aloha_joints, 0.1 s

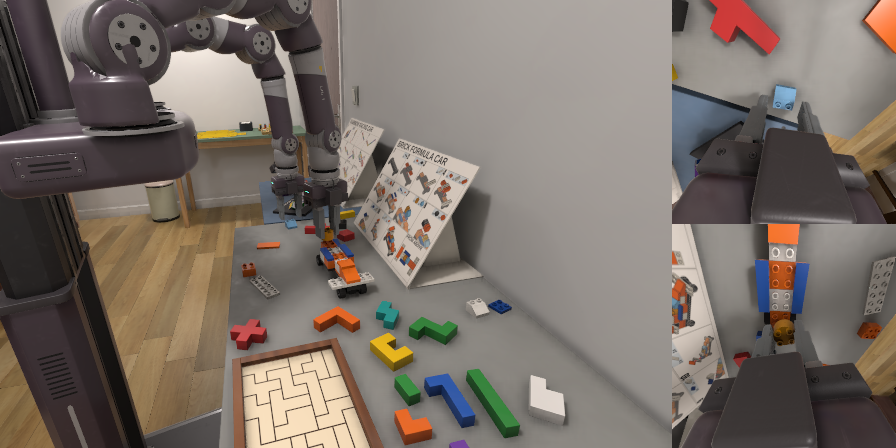R joints -24 56 24 86 1 13 106, 419 -28 99, 0 0 -100, -99 -13 0, 30. L joints 14 65 23 84 -3 8 -102, 424 280 45, -1 0 -100, -100 1 1, 45. Torso joints 853. Base. Camera 91 -806 447, 38 85 -37, 91 -42 -3
[0.240, 1.134, 0.404, 1.471, -0.045, 0.136, -1.777, 0.48, -0.419, 0.973, 0.426, 1.506, 0.012, 0.235, 1.849, 0.32, 0.853, 0.000, 0.000, 0.000]

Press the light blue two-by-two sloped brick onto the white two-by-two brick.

[0.241, 1.141, 0.404, 1.466, -0.034, 0.129, -1.789, 0.48, -0.322, 0.949, 0.450, 1.545, -0.003, 0.203, 1.969, 0.00, 0.853, 0.000, 0.000, 0.000]
